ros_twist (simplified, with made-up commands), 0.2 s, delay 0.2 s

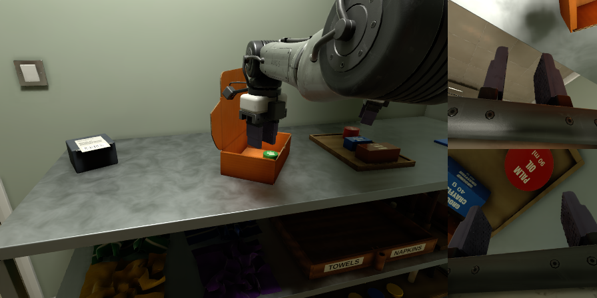R -204 -349 102, 18 -3 -98, -16 -99 0, 82. L 137 121 151, 0 0 -100, -64 -77 0, 33. Base. Camera 91 676 347, 22 -90 -37, -97 -24 0

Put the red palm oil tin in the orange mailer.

right_twist: {linear: {x: 0.000, y: 0.000, z: 0.000}, angular: {x: 0.00, y: 0.00, z: 0.00}}
right_gripper: {position: 0.082}
left_twist: {linear: {x: 0.000, y: 0.000, z: 0.000}, angular: {x: 0.00, y: 0.00, z: 0.00}}
left_gripper: {position: 0.033}
cmd_vel: {linear: {x: 0.000, y: 0.000}, angular: {z: 0.00}}
